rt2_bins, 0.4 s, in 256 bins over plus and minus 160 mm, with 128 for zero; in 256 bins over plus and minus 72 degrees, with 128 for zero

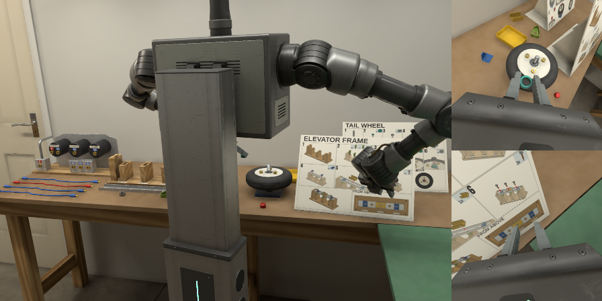R 380 -439 916, 66 -24 -71, -34 -94 0, 30. L 476 131 985, 50 -57 -66, -75 -66 0, 24. Base. Camera -989 -513 1444, 86 43 -27, 43 -90 -5

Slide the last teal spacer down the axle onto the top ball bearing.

0 128 128 128 128 128 128 184 143 82 110 128 128 127 253 128 128 128
